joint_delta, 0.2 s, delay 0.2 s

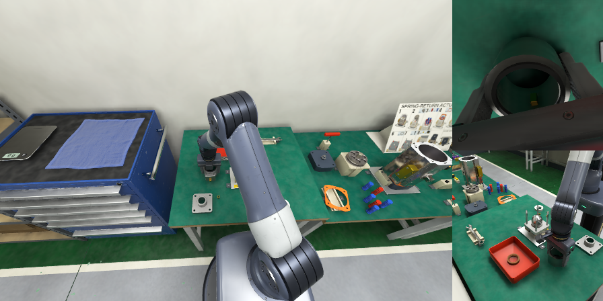R joints -25 56 83 0 41 25, 500 206 17, 0 1 -100, 0 -100 -1, 72. Torso joints 532. Base. Head -3 50. Camera 18 151 753, 64 -3 -77, -5 -100 0

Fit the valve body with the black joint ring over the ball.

R500479504500517500489 B500500500 E500500
